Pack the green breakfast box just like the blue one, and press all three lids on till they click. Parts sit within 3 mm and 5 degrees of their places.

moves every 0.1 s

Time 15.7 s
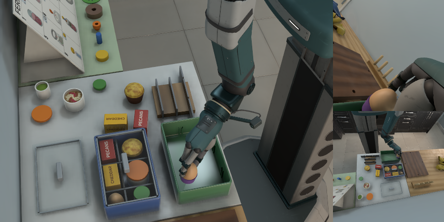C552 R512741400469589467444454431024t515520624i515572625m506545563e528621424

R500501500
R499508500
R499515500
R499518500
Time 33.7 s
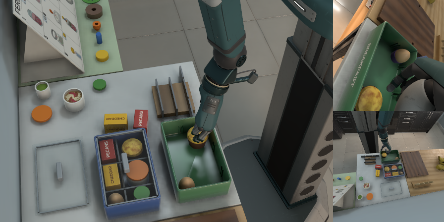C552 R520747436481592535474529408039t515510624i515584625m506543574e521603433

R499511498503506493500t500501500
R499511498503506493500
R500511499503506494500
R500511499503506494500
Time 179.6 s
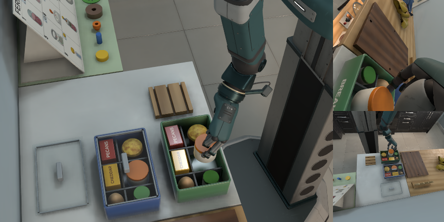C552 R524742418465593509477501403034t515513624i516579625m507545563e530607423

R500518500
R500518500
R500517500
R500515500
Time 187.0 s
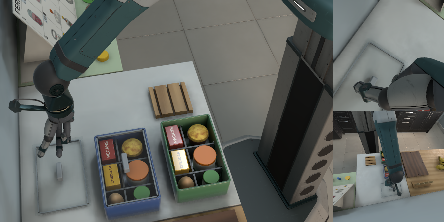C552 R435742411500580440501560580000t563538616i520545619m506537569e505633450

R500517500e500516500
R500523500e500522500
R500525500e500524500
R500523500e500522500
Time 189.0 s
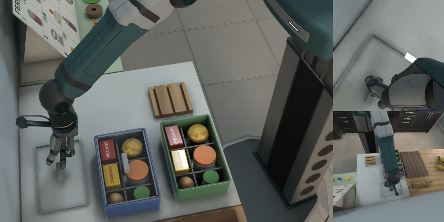C552 R435756411500580440500560580000t557555611i520541616m506537569e505647450

R501508500
R501515499
R501517499
R500514500t500501500
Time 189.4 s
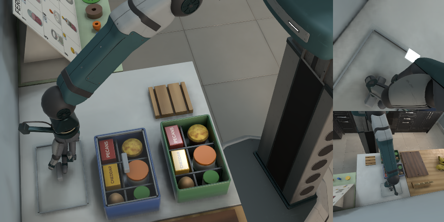C552 R436762410500580440501560580000t557555610i520541616m506537569e506653450

R499510500
R498507500
R498504500
hold
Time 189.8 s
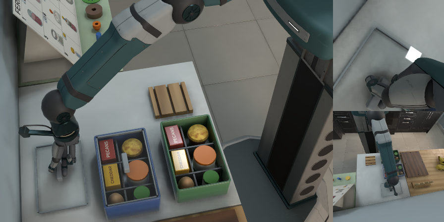C552 R435765410500580440500560580000t557556610i520541616m506537569e506658451

hold
hold
Rt483499506i500499498
hold
Rt483497505i500498498
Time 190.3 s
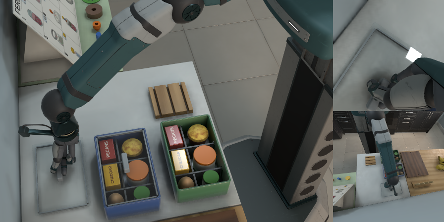C552 R435764410500580440500560580000t550554614i520541614m506537569e506658451

Rt482493506i500497498
Rt481490507i499497497
R500500500t481491506
Rt481492506i500502501
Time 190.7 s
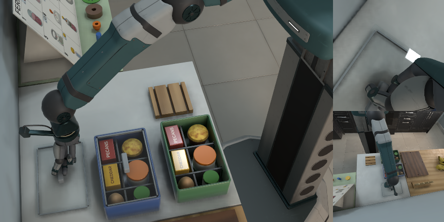C552 R435765410500580440500560580000t548547615i519536611m506537569e506658451

Rt481495505i500505503
Rt482501503i501509505
hold
hold
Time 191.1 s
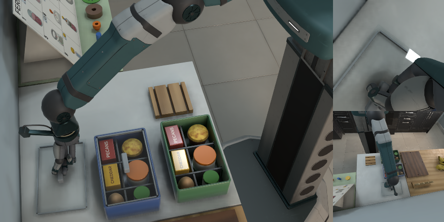C552 R435765410500580440500560580000t547549614i520537612m506537569e506658451

hold
R500492500
R500482500
R499468500
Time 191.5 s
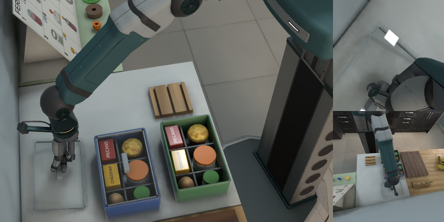C552 R435759410500580440501560580000t547550614i520541614m506537569e506653451

R500458500
R503452501
R508453501
R523462503500500500500
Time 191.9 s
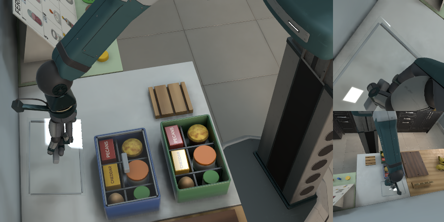C552 R437740411499580440500560580000t547550614i520542615m506537569e506631450

R539475505
R549486506
R553495506500501499500
R554500506
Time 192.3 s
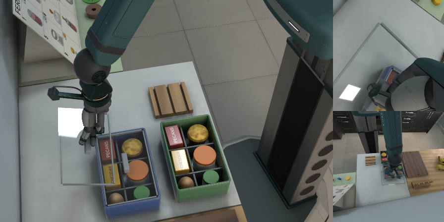C552 R459735413498580440501561580000t547550614i520542615m506537569e513610449

R554501507
R554500507500499499500
R553499507
R553499506500498499500
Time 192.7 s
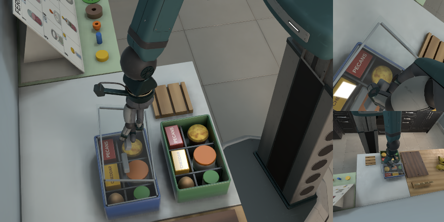C552 R483735416499580440500561580000t547550614i520542615m506537569e520598447

R553500506
R553500507500498500500
R553500507500497500500
R553500507501495499500
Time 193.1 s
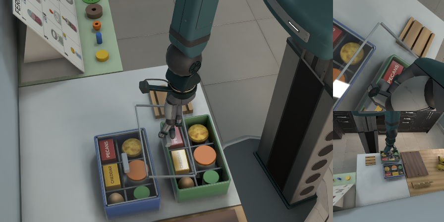C552 R507735419501580439497561580000t547550614i520542615m506537569e528592444

R550501506501495499500
R538509505500496500500
R523517503
R510513501
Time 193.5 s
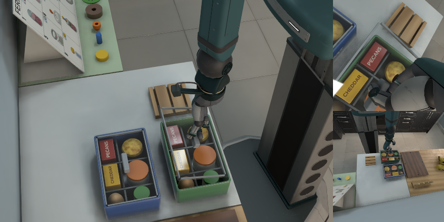C552 R521740420504580440494560579000t547550614i520542615m506537569e533592438

hold
R500499501500499500500
R500499501
hold
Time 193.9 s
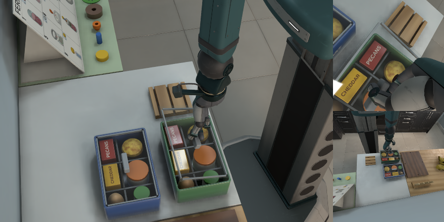C552 R521740421505580440493560579000t547550614i520542615m506537569e533593437

hold
R501503499500498500500
R502507499499497501500
R501508499
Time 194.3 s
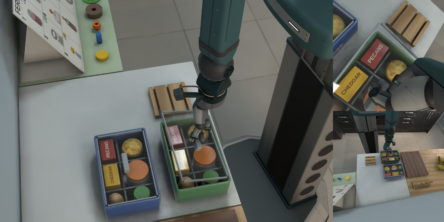C552 R522742420506579439491561579000t546550614i520542615m506537569e532595437

R500507500
R500505500
R501505500
R501506500
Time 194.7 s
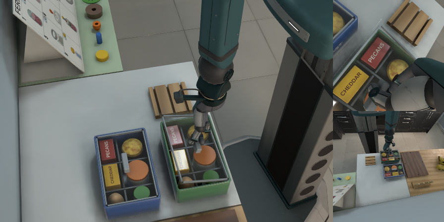C552 R522745420506579439491561579000t546550614i520542614m506537569e531597435

R500506499
R500505500
R500506500
R500506500
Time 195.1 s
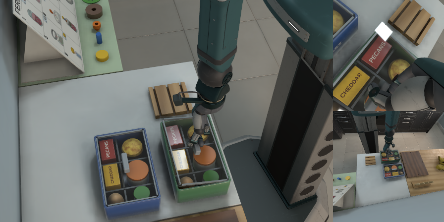C552 R521747420505579439491561579000t547550614i520540613m506537569e530599434

R500506500
R500506500
R501506500
R501504499
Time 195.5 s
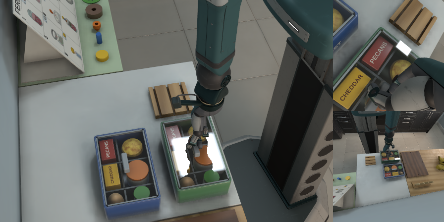C552 R521749420505579439491561579000t547550614i520539613m506537569e529602434

hold
R501501500
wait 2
R501504500
R501508500
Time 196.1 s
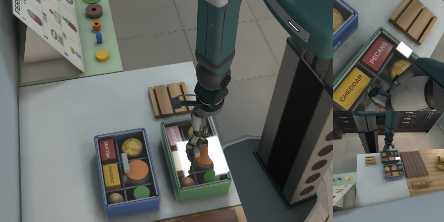C552 R521749420505579439491561579000t547549614i520538612m506537569e529602434

R502510499
R502511499
R502511498
hold
